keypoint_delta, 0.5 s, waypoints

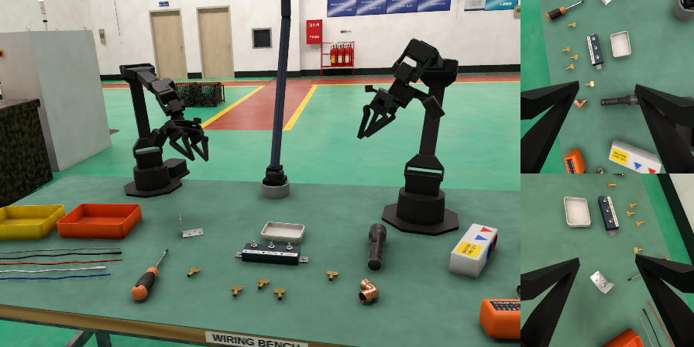R -186 323 1066, 43 76 -49, -40 -32 -86, 66. L 233 234 904, -50 86 7, 45 19 87, 66. Camera 1391, -2 33 94, 100 5 0

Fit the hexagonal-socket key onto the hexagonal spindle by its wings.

R500500500 L459557445549513497477485588
